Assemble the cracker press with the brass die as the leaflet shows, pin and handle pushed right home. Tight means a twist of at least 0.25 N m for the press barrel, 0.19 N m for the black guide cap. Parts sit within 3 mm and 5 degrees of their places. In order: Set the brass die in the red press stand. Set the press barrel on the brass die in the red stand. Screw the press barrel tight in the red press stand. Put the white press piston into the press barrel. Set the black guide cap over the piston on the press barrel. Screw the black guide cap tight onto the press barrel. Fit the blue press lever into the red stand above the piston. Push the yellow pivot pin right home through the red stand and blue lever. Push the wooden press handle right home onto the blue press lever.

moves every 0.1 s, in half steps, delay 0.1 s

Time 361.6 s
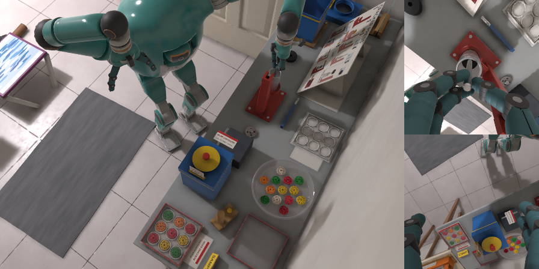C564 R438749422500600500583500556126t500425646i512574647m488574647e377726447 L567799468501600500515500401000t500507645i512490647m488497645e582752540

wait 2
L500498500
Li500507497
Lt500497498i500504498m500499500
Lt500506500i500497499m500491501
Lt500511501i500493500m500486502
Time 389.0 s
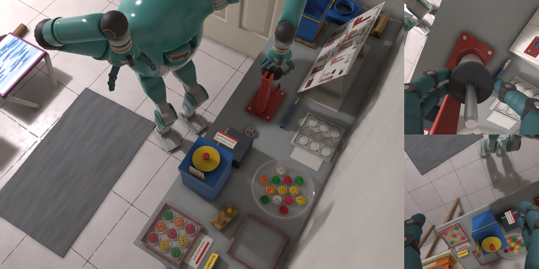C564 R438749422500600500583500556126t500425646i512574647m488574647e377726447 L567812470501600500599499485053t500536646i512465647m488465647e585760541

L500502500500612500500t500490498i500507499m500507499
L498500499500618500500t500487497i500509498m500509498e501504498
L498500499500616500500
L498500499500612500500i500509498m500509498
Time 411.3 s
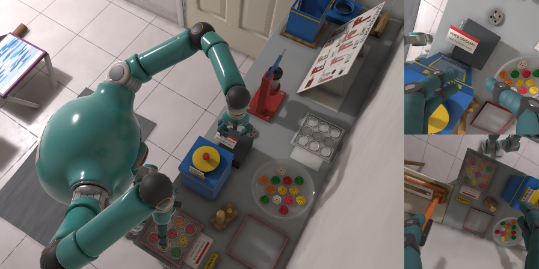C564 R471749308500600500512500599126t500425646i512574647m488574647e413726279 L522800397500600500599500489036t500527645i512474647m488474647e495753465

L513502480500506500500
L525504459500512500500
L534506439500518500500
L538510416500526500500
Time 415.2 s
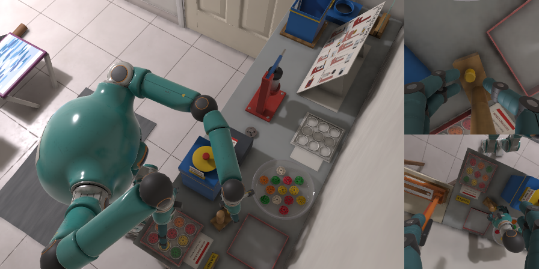C564 R471749308500600500512500599126t500425646i512574647m488574647e413726279 L518842338500600500533500405029t500524645i512477646m488477646e495779408

L498524499t500498501
L500512500t500500502i500502501m500502501
Lt500498501i500503501m500504501
Lt500496500i500504500m500505500
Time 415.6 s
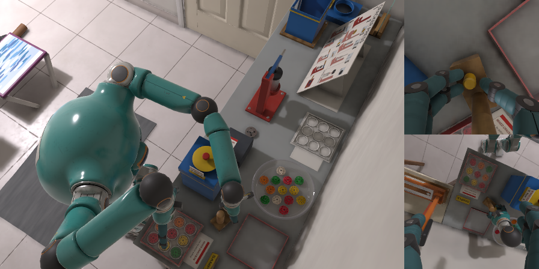C564 R471749308500600500512500599126t500425646i512574647m488574647e413726279 L518846338500600500532500405021t500520645i512481646m488482646e495782408

Lt500496500i500504500m500505500
Lt500496500i500505500m500505500
Lt500496500i500505500m500505500
Lt500496500i500505500m500505500
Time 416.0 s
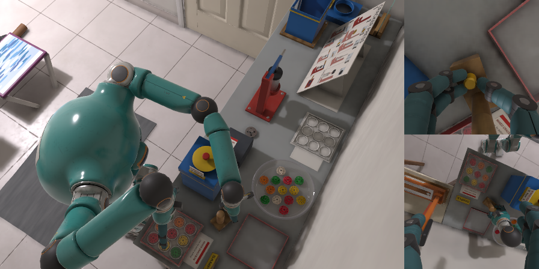C564 R471749308500600500512500599126t500425646i512574647m488574647e413726279 L518846338500600500532500405011t500515645i512486647m488487647e495781408

Lt500499500i500501500m500502500
Lt500488494i500509496m500510495
Lt500477487i500517491m500519490
Rt500504500i500496500m500496500 L500498500t500470482i500523488m500524487
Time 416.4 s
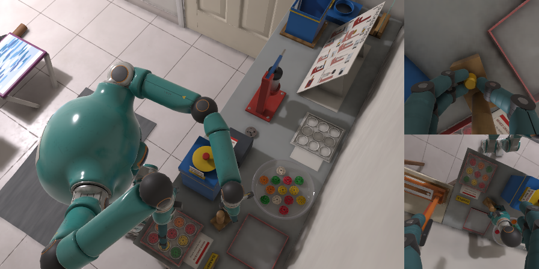C564 R471749308500600500512500599126t500425646i512574647m488574647e413726279 L518846338500600500532500405008t500514645i512488646m488489647e495781408

R497506507500496496500t500512500i500488500m500488500 L500488500
R492514514500492491500 L500472500t500473484
R486524522497484483500t500510499i500489499m500489499 L500452500
R482532529494474475500t500507499i500490499m500490499 L503438499
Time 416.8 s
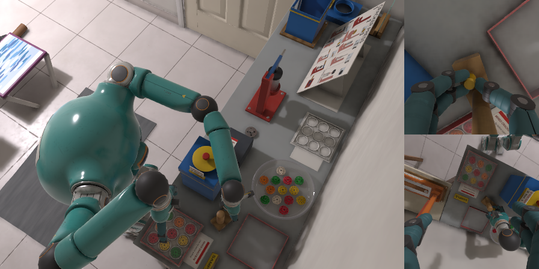C564 R470751311505600500507500600109t500436646i512562647m488562647e412727277 L518842338500600501532501405005t500512644i512489646m488490646e495780409

R477538536490466469500t500506500i500489500m500489500 L514436498497500497500
R474540539488462464500t500506500i500488500m500488500 L528442495496500494500
R476540538487466466500t500506500i500488500m500488500 L553454495495498491500
R481536533486472472500t500507500i500495500m500495500 L571464493492498488500
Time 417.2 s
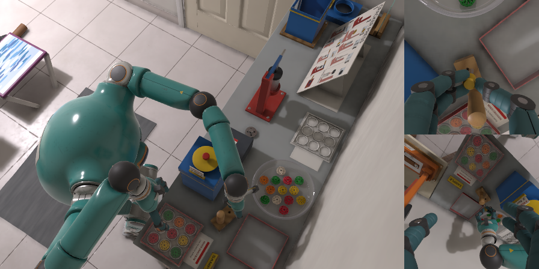C564 R467758318526596496486508599092t500442646i512552647m488552647e406734270 L521830338502600499532498405005t500512644i512489646m488490646e494773408

R487526525490480482500t500508500i500495500m500495500 L580470503491498485500
R491518516495488491500t500509500 L575472518491498485500
R496510509t500500501i500496500m500496500 L561468545490498482500
Rt500511500i500488499m500488499 L546462569489498482500
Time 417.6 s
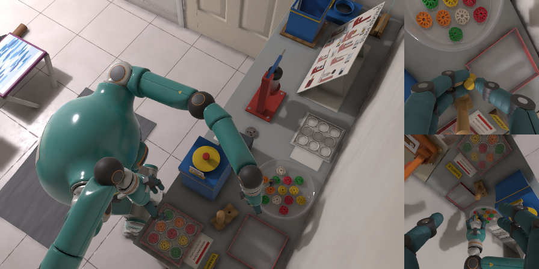C564 R464765323542591494472519594074t500452646i512544647m488544647e404737266 L539822340514599492533488406005t500512644i512489646m488490646e493771407

R499500502500500500500t500503500i500499500m500499500 L532460591485498480500
Ri500502500m500502500 L519458603484496477500
L512456611485496476500e510466658
L505454616483498475500e490468658
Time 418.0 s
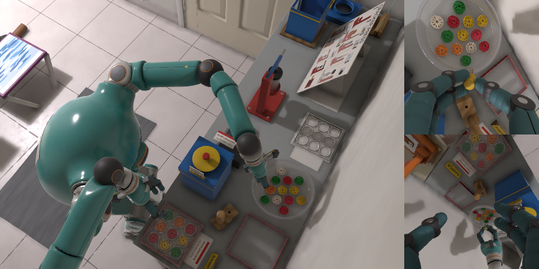C564 R464765324542591494472519594068t500456646i512541646m488541646e404737266 L546812360531594482532472409005t500512644i512489646m488490646e501764435

L503454620481498474500
L501458621480496471500
L501456619480496471500
L501456619480496471500
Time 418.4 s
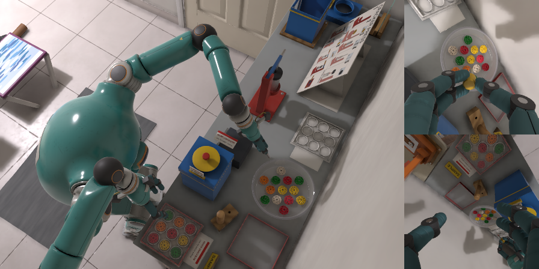C564 R464765324542591494472519594070t500456646i512543646m488543646e404737266 L547802386551581470526453416005t500512644i512489646m488490646e496760469

L501456619478498470500
L501458619477498472500e406508620
L505456621477496472500e394506610
L504456618480496471500
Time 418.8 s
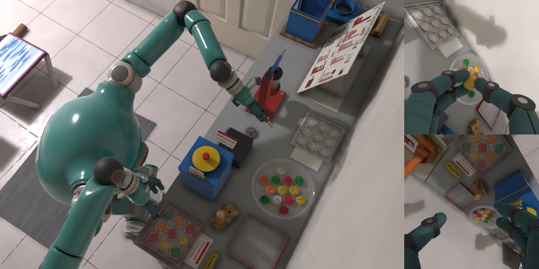C564 R464765324542591494472519594070t500456646i512543646m488543646e404737266 L548792412568562460515435426005t500512644i512489646m488490646e479761499

L503456620480498471500
L505456621479498473500
L505456621479498473500
L506456619479498473500
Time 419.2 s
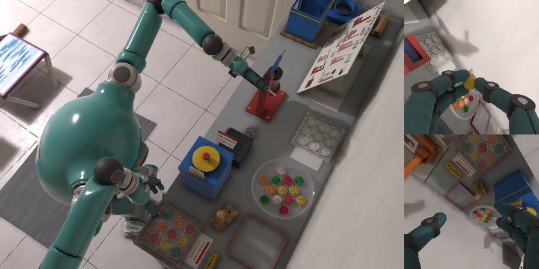C564 R464765324542591494472519594070t500456646i512543646m488543646e404737266 L549782437579539453501423437005t500512644i512489646m488490646e454763516

L505464596483500479500
L505474572487500485500
L504480559492498488500t500474486i500522489m500523488e465508509
L504480559492498488500
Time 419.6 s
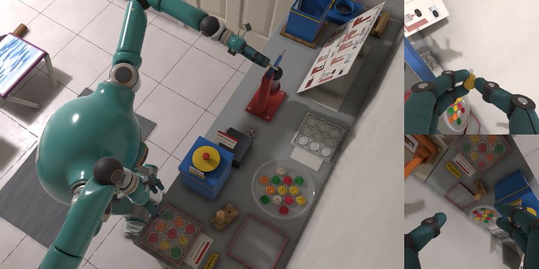C564 R464765324542591494472519594070t500456646i512543646m488543646e404737266 L550775457584522450490417446005t500512644i512489646m488490646e436762521

L504482559492498488500
L504488565493498490500
L504490565493500490500
L503492563493500490500e483536508
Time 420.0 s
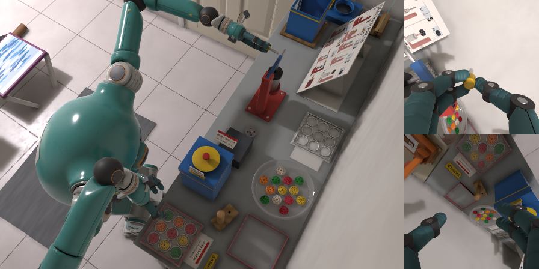C564 R464765323542591494472519594070t500456646i512543646m488543646e404737266 L550771469586513450484415450005t500511644i512489646m488490646e431767523

L502508564493500490500e489538506
L503530567493500490500e489546506
L501536547495500491500e494544504
L500536524496500494500e495530502
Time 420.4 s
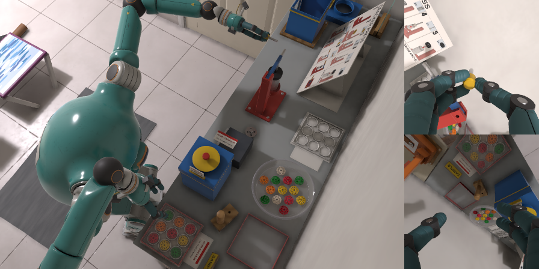C564 R464765323542591494472519594070t500456646i512543646m488543646e404737266 L551773482586504449478413455005t500512644i512489646m488490646e427776525

L499524506e497514501
Le500504500
hold
hold
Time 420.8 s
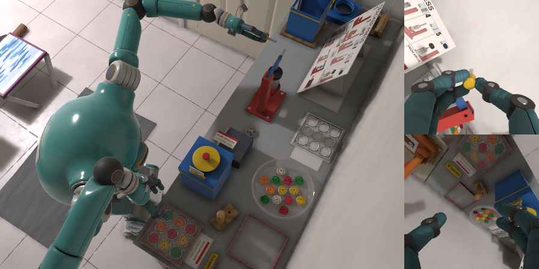C564 R464765324542591494472519594070t500456646i512543646m488543646e404737266 L551778485586500449475413457005t500511644i512489646m488490646e427781525

hold
B499497500
B495491499
B491483498
L498496495501500498500 B487476498
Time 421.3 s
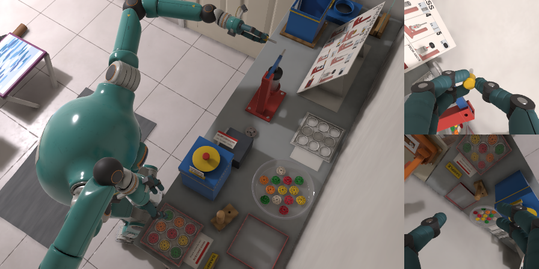C564 R463765323542591494472519594070t500456646i512543646m488543646e403737265 L550778484586501449475413457005t500511644i512489646m488490646e426780524

L498496495 B485471497
B484469497
B485470497
B487474498
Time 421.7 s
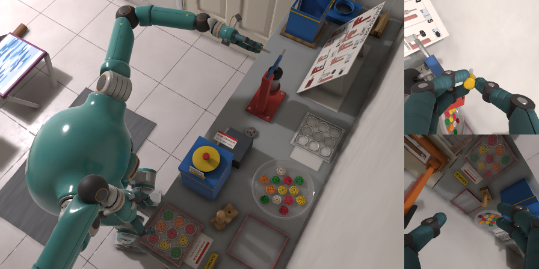C564 R455765310542591494473519594070t500456646i512543646m488543646e395737254 L543778471586500448474413457005t500511644i512489646m488490646e420781512

B490481498
B493488499
hold
hold
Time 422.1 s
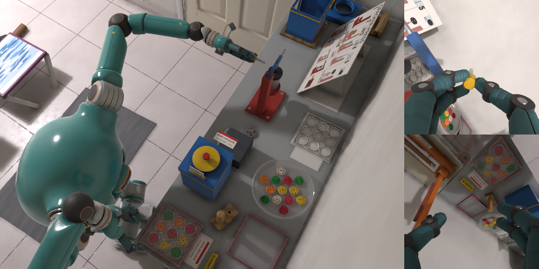C564 R448765301542591494473519595070t500456646i512543646m488543646e388737245 L538778462585500448474413457005t500511644i512489646m488490646e415781504

hold
hold
hold
hold
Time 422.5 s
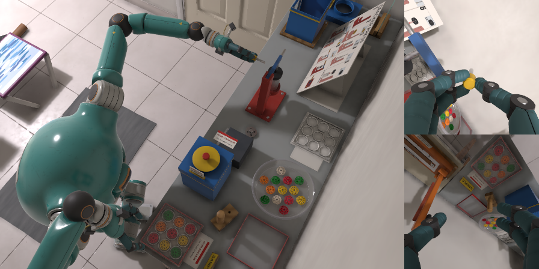C564 R449765302542591494473519594070t500456646i512543646m488543646e388737245 L538778463585500448474413457005t500511644i512489646m488490646e415781504

hold
hold
L494502504494500504500
L488504508485500509500
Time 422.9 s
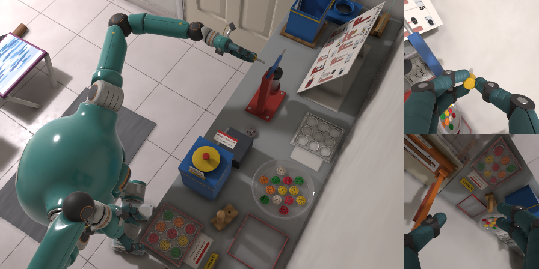C564 R449765302542591494473519594070t500456646i512543646m488543646e388737245 L538778462585500448474413457005t500511644i512489646m488490646e415781504

L487516509473500516500e485492500
L488528508461500524500e487488501
L494536504451500531500e498488499
L501538503443498534500e500492500
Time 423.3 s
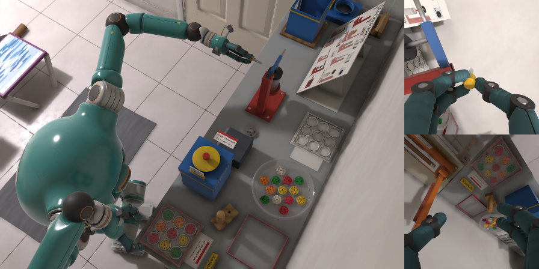C564 R448765302542591494473519594070t500456646i512543646m488543646e388737245 L536780464585500448483406471005t500511644i512489646m488490646e412780504

L507542499442498537500e512488499
L508538497442500537500e519480497
L509538495448500533500e519480497
L511534496455498526500e521480496
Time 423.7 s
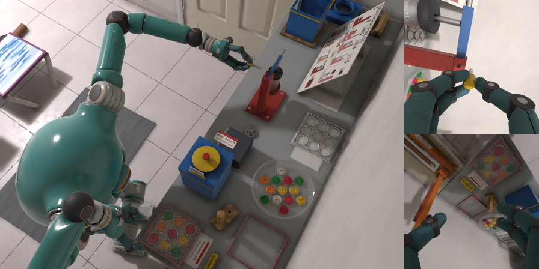C564 R448765302542591494473519594070t500456646i512543646m488543646e388737245 L536790464585501448512402518005t500511644i512489646m488490646e414777504

L508526497469498519500e517480497
L505520498481500513500
L503508499491500505500
hold
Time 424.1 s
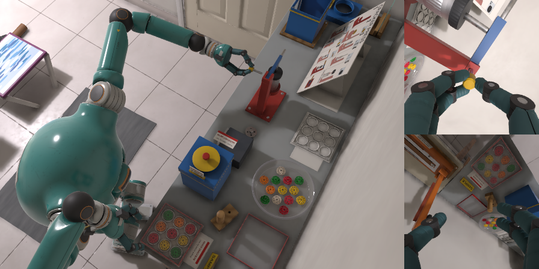C564 R449765302542591494473519594070t500456646i512543646m488543646e388737245 L538795463585501448525412541005t500511644i512489646m488490646e418773503

L500500500500500500500
hold
hold
L502498496502502501500
L502496495501504503500
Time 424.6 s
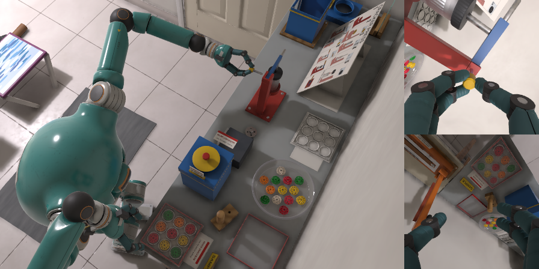C564 R448765302542591494473519594070t500456646i512543646m488543646e388737245 L538796463585500448527414543005t500511644i512489646m488490646e418773503

L503494493502504505500
L505494494503504503500
L508496493501504503500t500475486i500523488m500524487
L508498493
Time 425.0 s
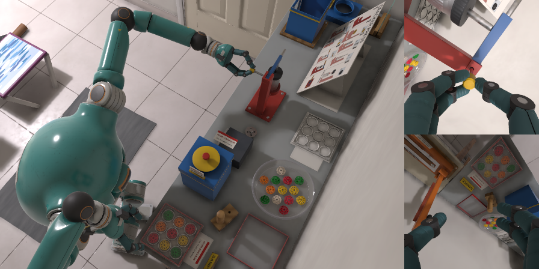C564 R448765302542591494473519594070t500456646i512543646m488543646e388737245 L539795462584504445530414541005t500511644i512489646m488490646e419771503

L510498493e511486496
L510498493
L510502493
L510500492
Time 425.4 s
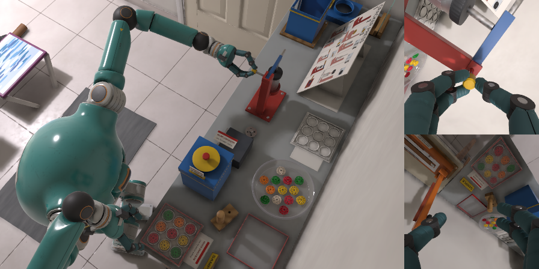C564 R448765302542591494473519594070t500456646i512543646m488543646e388737245 L541794461583504445531414540004t500512644i512489646m488491646e422769502

L513498491
L516498490
L516500490
L514500489
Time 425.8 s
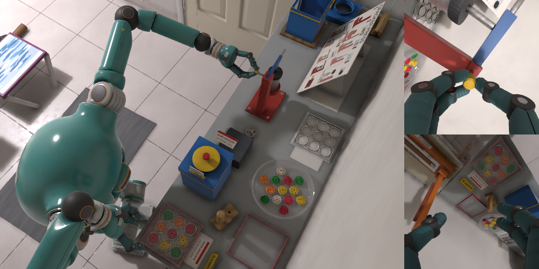C564 R448765302542591494473519594070t500456646i512543646m488543646e388737245 L542794460583504445531414541004t500512644i512489646m488491646e424769502

L513498491
L515500491
L516500490
L516500490
